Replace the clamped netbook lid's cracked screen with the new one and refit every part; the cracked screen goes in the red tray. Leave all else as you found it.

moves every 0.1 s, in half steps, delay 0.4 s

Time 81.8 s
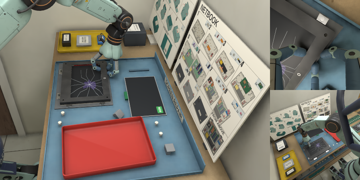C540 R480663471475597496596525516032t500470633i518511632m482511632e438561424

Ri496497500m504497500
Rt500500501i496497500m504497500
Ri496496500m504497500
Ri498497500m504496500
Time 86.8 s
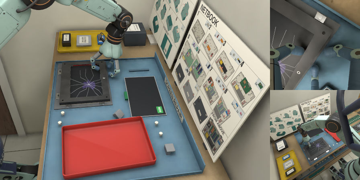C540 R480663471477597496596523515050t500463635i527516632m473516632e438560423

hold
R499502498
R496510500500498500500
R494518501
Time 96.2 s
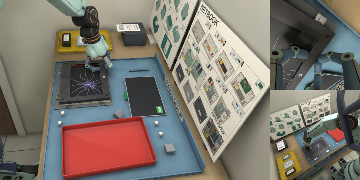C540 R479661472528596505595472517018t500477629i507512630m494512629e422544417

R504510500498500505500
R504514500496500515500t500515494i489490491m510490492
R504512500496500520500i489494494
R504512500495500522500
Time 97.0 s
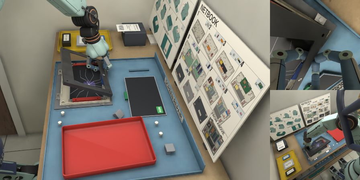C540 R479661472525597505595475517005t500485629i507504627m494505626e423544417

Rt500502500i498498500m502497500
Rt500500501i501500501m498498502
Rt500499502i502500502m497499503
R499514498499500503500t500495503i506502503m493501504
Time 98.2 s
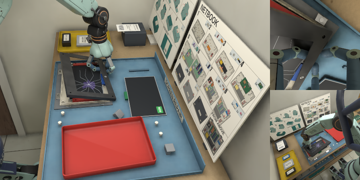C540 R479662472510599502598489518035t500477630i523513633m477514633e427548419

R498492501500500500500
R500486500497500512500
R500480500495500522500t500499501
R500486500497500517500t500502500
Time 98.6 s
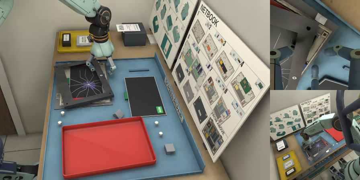C540 R479662472508600502598492518046t500470631i527515632m473516633e427548419

R500494500t500505499
R500498500t500505498
Rt500505498
Rt500504498
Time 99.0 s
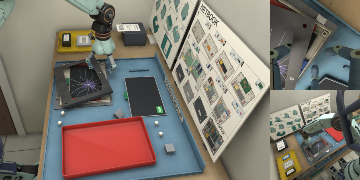C540 R479659472499600500598501518051t500462635i527515632m473516633e429550419

hold
hold
hold
R497476499500498500500t500499500i501501500m499500500
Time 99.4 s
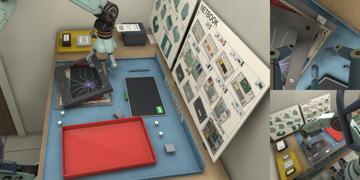C540 R479658472496600499598504518047t500468633i527515632m473516633e429550419

R492454493500488500500
R471458472502458499500t500498501
R452478454501436497500
R464490466499452498500
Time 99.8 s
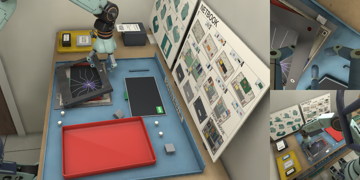C540 R479658472496600499598504518045t500470632i527515632m473516633e429550419

R488496488
hold
R501500502500500500500
R500500500
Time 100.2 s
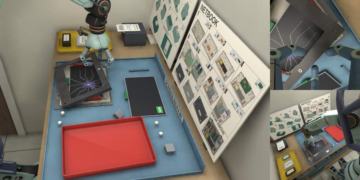C540 R473650466498600500590502544048t500468633i528517633m473516633e423543413

hold
R499502498500498500500t500498502i505502507m495503507
R491502491500488500500t500492510i515508514m484509514
R481502483500472500500t500475513i523513512m475515512
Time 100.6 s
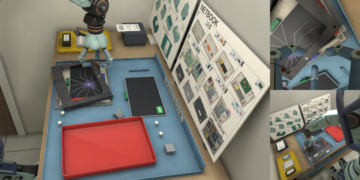C540 R471650465498600499586502551048t500468633i528517633m473516633e422542412

R467506469502454499500t500474510i520512507m480512507
R455508457502438499500i512507502
R450508451501432497500
R452510456501436497500t500496500
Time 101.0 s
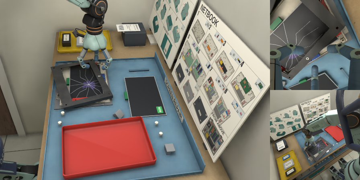C540 R470650464498600499582502557067t500463639i537522643m462521643e422541412

R466518470500454500500
R483522484501476502500
R496516495
R497510499498498501500
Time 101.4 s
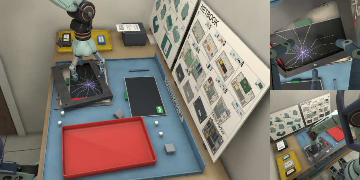C540 R460652455500600500549500587106t500440647i553531647m447531647e416536405

hold
hold
R503518501499502507500t500495500i505503500m497503501
R504526503497504508500t500483500i515509500m485510501
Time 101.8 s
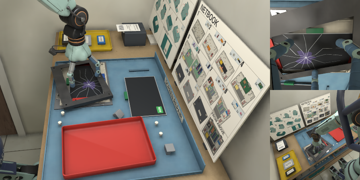C540 R457655451501600501534499594108t500438647i553531647m446531646e414534403

R501528502i517510500m479513500
Rt500487499m476515497
R505528502t500494500m480512495
Rt500496500
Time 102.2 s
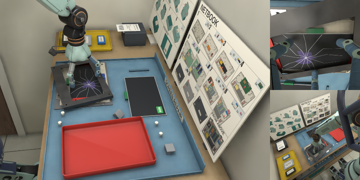C540 R457655451502600501534498594112t500435647i556532647m446531645e414534403

hold
Rm502499501
Rt500503501m507496503
R498510501507500501500t500506502i501501499m508495504
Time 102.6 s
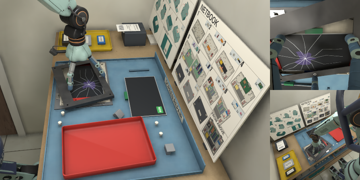C540 R457656452501600498535501594142t500419646i571541647m424544645e414535405

Rt500507502i502502498m509494503
Rt500508503m510494504
R497508499t500510504m512493505
R497504499t500511505m512492506
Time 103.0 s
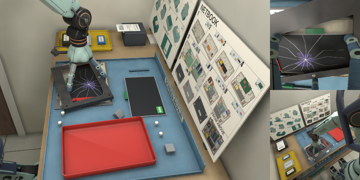C540 R457657452498600496535504594142t500412644i570540648m421546643e416536406

Rt500512505m513491506
R500502500t500512505i502502499m514489506
R498502501t500513505m514488507
R498500501i500500501m514487507
R497500499t500513505m514486507
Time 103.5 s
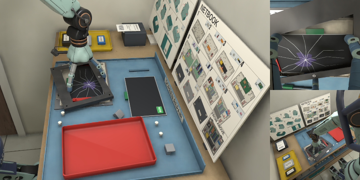C540 R457657452497600497534504594142t500413644i570540646m423546643e416536406

Rt500510504m515485507
Rt500496498
Rt500492497m513485506
Rm513484506
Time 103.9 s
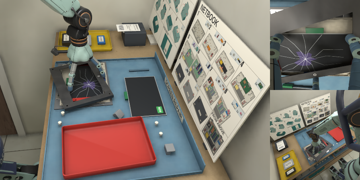C540 R457656452497600498534503594142t500417646i572541646m426546644e416536405

Rm514484506
Rm514483506
R496502495
R494506496
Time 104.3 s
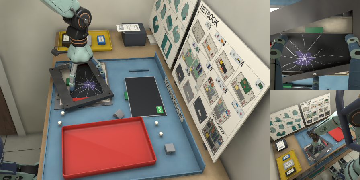C540 R458656452498600500533501594142t500422648i571541647m428544645e416536405

R494508496m515483507
R494508496m516482507
hold
hold
Ri500500499m517482506
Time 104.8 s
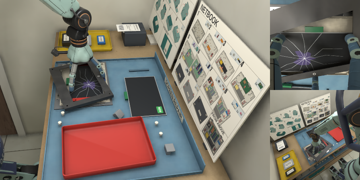C540 R458657452499600500533500594142t500419647i571541647m427543645e416536405

hold
R496504495m518481507
R500504496
R505502493m518482506
R504496494m517482506
R499490494
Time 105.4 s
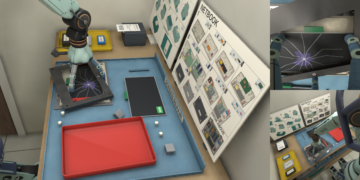C540 R458657452499600500533500594142t500418647i570541647m427542646e416536405

R496482495m514484505
R494478496m513486505
R494486496
Rm512487504
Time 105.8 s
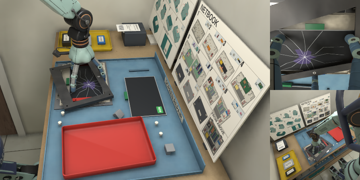C540 R460657452499600500533500594142t500418647i571541646m432539648e416536405

R496500497m512487504
Rm511488504
R495502498m511489504
R497510499m510489503
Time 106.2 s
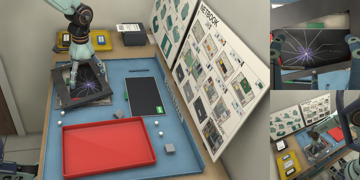C540 R460653452499600500533500594142t500419647i571541646m431538648e415535404

R501520497m510490503
R501522497m509490503
R498516496m508491503
R496510497m507492503
R497506499m507493503
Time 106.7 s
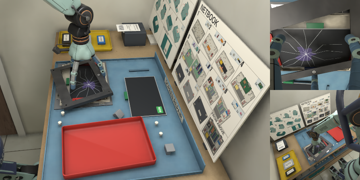C540 R460654452499600500534501594142t500419647i571541646m432538648e415535404

R503506501m506493503
R507504501m506494503
R510502502m505495502
R511502504m503496501
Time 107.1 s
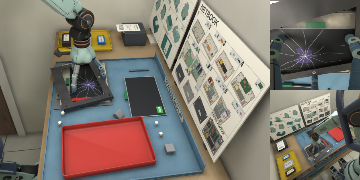C540 R460657452499600500534501594142t500419647i571541646m432538648e417536405

R509498505m500498500
R508494503m498501499
Rm495503499
R503498501m494505498
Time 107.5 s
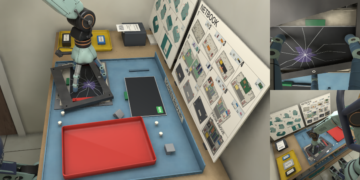C540 R462657452499600500534500594142t500419647i571541646m436535649e418537406

Rm495505498
Rm497504498
hold
R497500499
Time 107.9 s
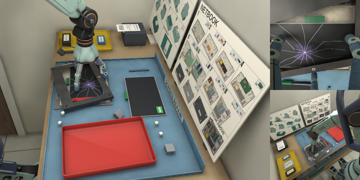C540 R463656453498600500534501594142t500419647i571541646m433536649e418537406

R495500498
R497496499
R500492500
R500494500
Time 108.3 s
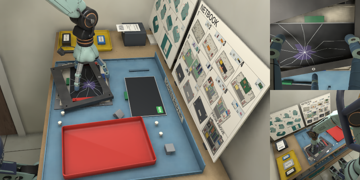C540 R463656453498600500535501594142t500418647i571541646m430540647e418537406

hold
hold
R500492500
R500484500
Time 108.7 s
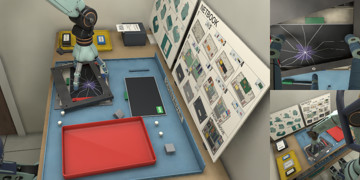C540 R462655453498600500535501594142t500418647i571541646m429540647e418537406

R500480500
R500482500
R500488500
hold
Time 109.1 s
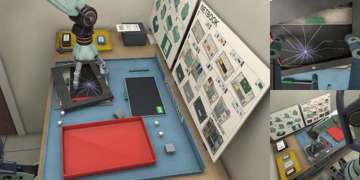C540 R462655453498600500535501594142t500418647i571541646m429540647e417536405

hold
hold
R491502491500492500500t500511500i489494501m510494500
R480504481501482497500
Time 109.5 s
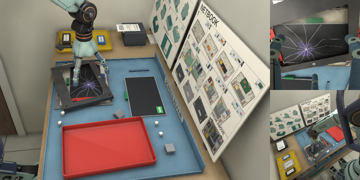C540 R462651453498600500535501594142t500418647i571541646m429540647e416535404

R471506472501474497500t500510499i490494500m510495499
R468506466501472497500t500507499i491495499m509495499
R473508471501476497500t500506500i497498500m504498500
R482508480501482497500t500506500i497498500m504498500
R490506489500490500500t500501501i493496501m508496501
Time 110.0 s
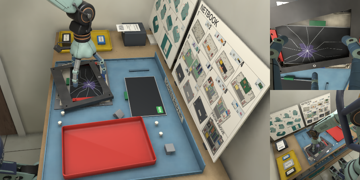C540 R461651451498600500531501595135t500424648i565538647m435537647e414534403

R496502497t500517501i469482497m531482497
Rt500502500i499500500m501500500
Rt500513499i489494499m511494499
Rt500493499i515509500m484509500
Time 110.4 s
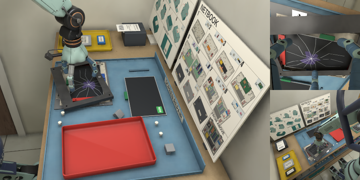C540 R455653445501600501511499599114t500435647i556532647m444532647e410532399

hold
hold
hold
hold
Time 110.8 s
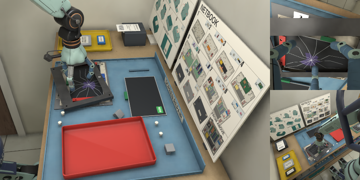C540 R454653444500600501510499600089t500444647i543525648m457525647e410532398

hold
hold
hold
R500512500t500495500i505503500m495503500
